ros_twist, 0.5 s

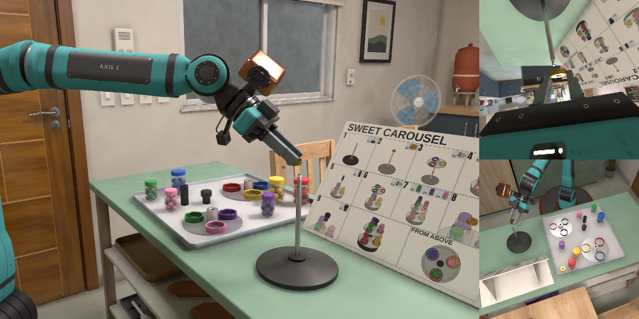R 682 -363 235, 58 -50 -64, 66 75 0, 29. Camera 328 -1010 400, 34 91 -23, 94 -35 0

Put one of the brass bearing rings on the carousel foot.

twist: {linear: {x: 0.002, y: -0.008, z: -0.037}, angular: {x: -0.01, y: 0.01, z: 0.00}}
gripper: {position: 0.000}
